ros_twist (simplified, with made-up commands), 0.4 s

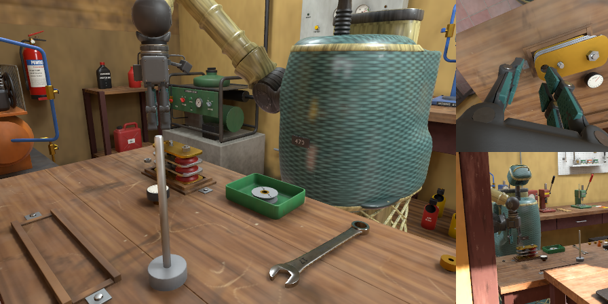R 553 -156 928, 0 0 -100, 49 87 0, 38. Camera 880 506 1075, -60 -74 -30, -77 63 0

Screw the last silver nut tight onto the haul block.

twist: {linear: {x: 0.004, y: -0.152, z: -0.033}, angular: {x: 0.01, y: -0.01, z: 1.91}}
gripper: {position: 0.038}
